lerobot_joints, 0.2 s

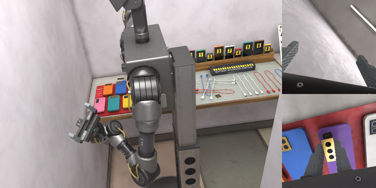R joints 3 96 -73 96 -20 0 3, 160 -667 914, 0 0 -100, -100 2 0, 21. L joints 4 14 -42 137 70 48 -136, 318 329 1371, 6 55 83, -52 -69 50, 110. Torso joints 924. Base. Camera 72 1082 1972, 2 -82 -57, -99 7 -13
{"right_j1.pos": 3.3, "right_j2.pos": 95.6, "right_j3.pos": -72.8, "right_j4.pos": 96.0, "right_j5.pos": -20.4, "right_j6.pos": 0.2, "right_j7.pos": 2.9, "right_grip.pos": 19, "left_j1.pos": 4.0, "left_j2.pos": 13.7, "left_j3.pos": -41.6, "left_j4.pos": 137.1, "left_j5.pos": 70.2, "left_j6.pos": 48.3, "left_j7.pos": -136.0, "left_grip.pos": 100, "t1.pos": 923.6, "forward.pos": 0.0, "left.pos": 0.0, "turn_left.pos": 0.0}

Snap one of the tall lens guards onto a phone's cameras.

{"right_j1.pos": 3.1, "right_j2.pos": 93.2, "right_j3.pos": -72.8, "right_j4.pos": 93.5, "right_j5.pos": -20.2, "right_j6.pos": -0.2, "right_j7.pos": 2.2, "right_grip.pos": 0, "left_j1.pos": 3.9, "left_j2.pos": 13.8, "left_j3.pos": -41.5, "left_j4.pos": 137.2, "left_j5.pos": 70.3, "left_j6.pos": 48.3, "left_j7.pos": -135.8, "left_grip.pos": 100, "t1.pos": 923.7, "forward.pos": 0.2, "left.pos": 0.0, "turn_left.pos": 0.0}
